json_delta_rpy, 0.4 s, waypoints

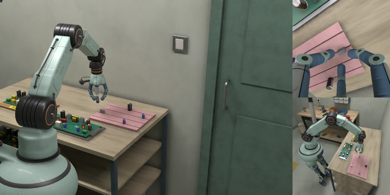R 573 143 104, -1 -1 -100, 86 51 -1, 31, tips 0 -23 146, 20 12 146, -20 12 146. Base. Camera -924 -955 918, 81 43 -40, 47 -88 1

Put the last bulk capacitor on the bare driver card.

{"arm": {"position": {"x": 112.0, "y": -113.9, "z": -2.7}, "rotation": {"roll": -0.2, "pitch": -0.3, "yaw": -0.1}, "thumb": {"thumb_x": 0.0, "thumb_y": -0.1, "thumb_z": 0.0}, "index": {"index_x": 0.1, "index_y": 0.2, "index_z": 0.0}, "middle": {"middle_x": 0.0, "middle_y": 0.2, "middle_z": 0.0}}}
